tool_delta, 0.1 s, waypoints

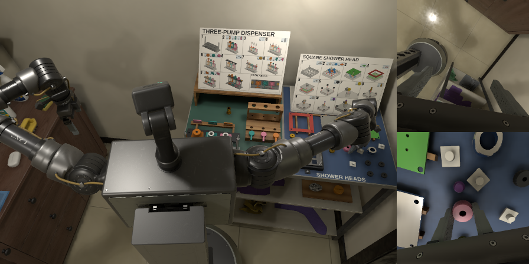R 644 1191 745, -1 100 0, 36 0 -93, 34. L -543 891 725, 0 100 0, -17 0 99, 110. Base. Camera 2057, -4 81 59, 100 6 0

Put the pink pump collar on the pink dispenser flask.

R495498435500500501496 L500500500500500501500 B500500500
